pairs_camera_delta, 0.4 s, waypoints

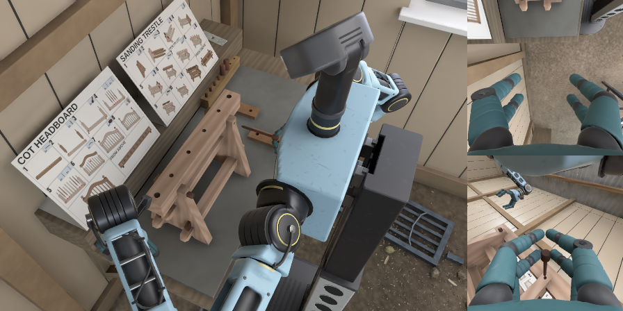R 144 -47 1210, -62 -7 -78, 31 -93 -17, 1, tips 19 -8 131, 19 9 131, -19 14 130, -19 -13 129. L -220 213 852, -8 56 82, 89 42 -19, 72, tips 19 44 131, 19 -44 131, -19 -44 131, -19 44 131. Base. Camera 1201, 0 -60 -80

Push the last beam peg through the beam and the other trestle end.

R: position x=-64 y=-21 z=+21 rotation rx=+0.6 ry=+0.2 rz=+1.6 grip=-1 thumb thumb_x=+0 thumb_y=+0 thumb_z=+0 index index_x=+0 index_y=+0 index_z=+0 middle middle_x=+0 middle_y=-17 middle_z=-7 ring ring_x=+0 ring_y=+15 ring_z=-7 | L: position x=+0 y=+0 z=+0 grip=+1 thumb thumb_x=+0 thumb_y=+0 thumb_z=+0 index index_x=+0 index_y=+0 index_z=+0 middle middle_x=+0 middle_y=+0 middle_z=+0 ring ring_x=+0 ring_y=+1 ring_z=+0
